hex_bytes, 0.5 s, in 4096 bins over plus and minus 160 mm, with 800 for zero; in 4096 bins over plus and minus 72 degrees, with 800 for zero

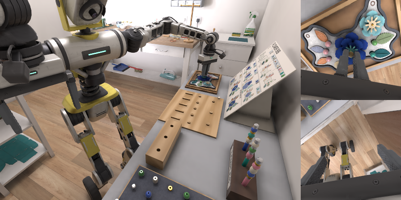R -227 220 272, 0 100 0, -73 0 -68, 110. L 337 402 898, 0 100 0, -90 0 -44, 12. Base. Camera 457, 0 56 83, 100 0 0

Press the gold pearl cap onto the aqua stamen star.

8008008008008008000008027FF850800800800FFF800800800
